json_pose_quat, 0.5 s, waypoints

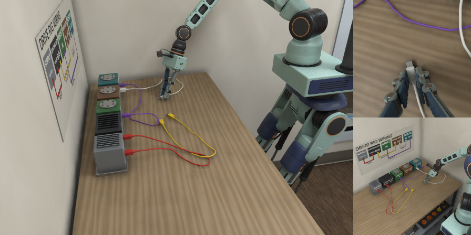R 573 -184 24, 37 21 -90, 48 -87 -1, 16. Base. Camera 736 1088 649, -14 -85 -51, -98 19 -3
{"arm": {"position": [0.573, -0.184, 0.024], "rotation": [0.059, -0.944, -0.243, -0.213], "gripper": 0.016}, "base": [0.000, 0.000, 0.000]}

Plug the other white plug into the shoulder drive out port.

{"arm": {"position": [0.573, -0.184, 0.033], "rotation": [0.059, -0.945, -0.244, -0.210], "gripper": 0.000}}
